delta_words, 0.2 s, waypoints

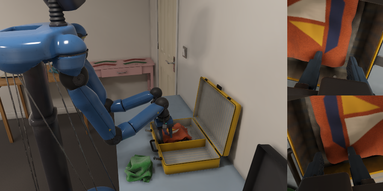R 105 764 1143, 11 99 8, 98 -12 16, 46. L 84 765 1267, 13 99 -5, -98 12 -15, 48. Base. Camera 831, -1 40 92, 100 4 0

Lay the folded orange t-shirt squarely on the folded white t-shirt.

R down 11 tipleft 1 L down 11 tipleft 1 B500500501
